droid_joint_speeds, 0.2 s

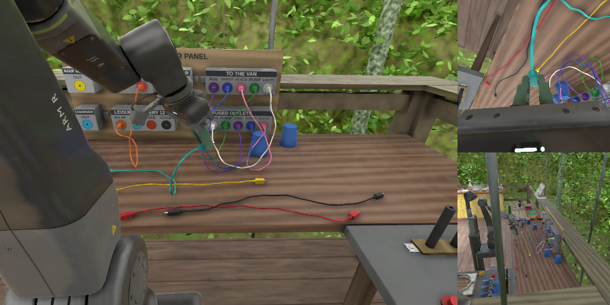R joints -1 -2 119 -29 50 69, 369 -136 210, 28 -37 -89, 79 61 0, 13. Torso joints 380. Base. Camera -136 -151 443, 89 -7 -46, -7 -100 2

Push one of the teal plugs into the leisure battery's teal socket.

[-0.91, -0.26, 0.09, 0.00, 0.38, 0.32, 1.00, 0.000, 0.000, 0.000, 0.00]
